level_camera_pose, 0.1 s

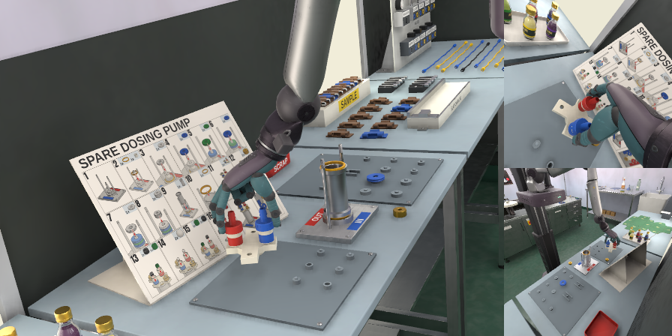R -67 457 1031, 0 100 0, -100 0 8, 85, tips 15 -2 125, 24 97 125, 6 97 125, -10 43 56, -22 42 51. Base. Camera 1369, -4 32 95, 99 13 0
R483614508500600500400500508085t500500500i500500500m500500500r500500500l500500500 B500500500

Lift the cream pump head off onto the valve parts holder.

R483621507500600500400500508070t501520501i499491501m500491500
